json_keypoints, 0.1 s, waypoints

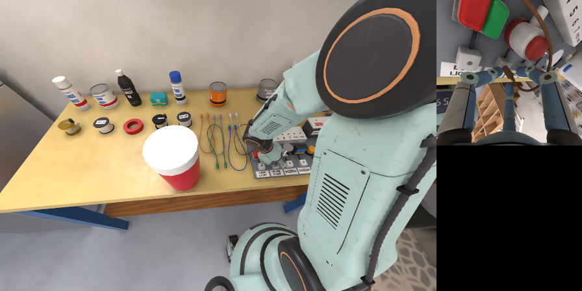R 335 -83 64, 0 -55 -83, 1 -83 55, 29, tips 0 -22 147, 20 12 147, -20 11 147. Base. Head -5 55. Camera 40 204 639, 57 -5 -82, -9 -100 0
{"arm": {"points": [334.4, -16.6, 164.0, 334.8, -62.9, 50.6, 335.2, -103.6, 77.7], "thumb": [0.0, -21.7, 147.0], "index": [19.7, 11.6, 146.7], "middle": [-19.7, 11.5, 146.8]}, "base": [0.0, 0.0, 0.000], "head": [-0.086, 0.958]}

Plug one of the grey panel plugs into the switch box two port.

{"arm": {"points": [335.9, -8.3, 174.9, 336.4, -54.4, 61.5, 337.0, -94.9, 88.4], "thumb": [0.0, -21.8, 147.0], "index": [19.8, 11.5, 146.8], "middle": [-19.8, 11.2, 147.0]}, "base": [0.1, -0.2, 0.000], "head": [-0.097, 0.955]}
